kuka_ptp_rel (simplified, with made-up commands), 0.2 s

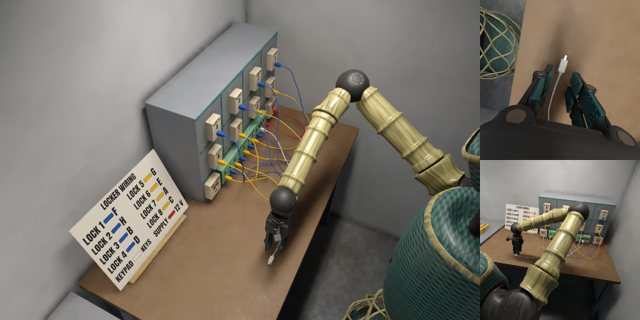R joints 116 19 63 118 -74 -56 -7, 570 101 67, -1 13 -99, 100 9 0, 32. Torso joints 546. Base. Camera 295 818 1265, 36 -61 -71, -86 -51 0

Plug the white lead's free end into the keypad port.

PTP_REL {A1 -0.45, A2 0.00, A3 -0.04, A4 -0.02, A5 -0.53, A6 0.05, A7 0.21}
SET_torso({t1 -1.0})
